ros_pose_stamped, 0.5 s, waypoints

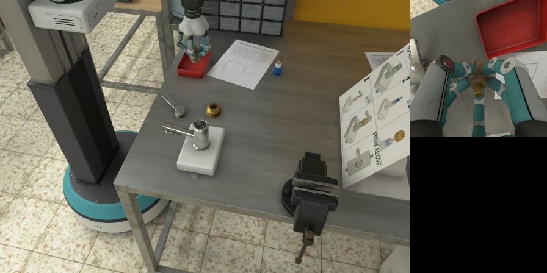R 477 54 140, 0 -1 -100, 95 30 0, 28, tips 0 -22 144, 21 -7 144, 13 17 144, -13 18 144, -21 -7 144. Base. Camera 787 -995 878, -17 65 -74, 97 24 -2
pose: {position: {x: 0.4765, y: 0.0543, z: 0.1398}, orientation: {x: 0.590, y: 0.808, z: -0.001, w: 0.003}}
gripper: {position: 0.0280}
thumb: {thumb_x: 0.0000, thumb_y: -0.0221, thumb_z: 0.1442}
index: {index_x: 0.0211, index_y: -0.0067, index_z: 0.1444}
middle: {middle_x: 0.0133, middle_y: 0.0175, middle_z: 0.1444}
ring: {ring_x: -0.0125, ring_y: 0.0179, ring_z: 0.1445}
little: {little_x: -0.0210, little_y: -0.0065, little_z: 0.1442}
base: {forward: 0.0000, left: 0.0000, turn_left: 0.000}

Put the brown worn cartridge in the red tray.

pose: {position: {x: 0.4459, y: 0.1517, z: 0.1038}, orientation: {x: 0.576, y: 0.817, z: 0.001, w: 0.000}}
gripper: {position: 0.0130}
thumb: {thumb_x: 0.0000, thumb_y: -0.0009, thumb_z: 0.1313}
index: {index_x: -0.0083, index_y: 0.0027, index_z: 0.1235}
middle: {middle_x: -0.0049, middle_y: -0.0069, middle_z: 0.1239}
ring: {ring_x: 0.0071, ring_y: -0.0074, ring_z: 0.1235}
little: {little_x: 0.0079, little_y: 0.0031, little_z: 0.1242}
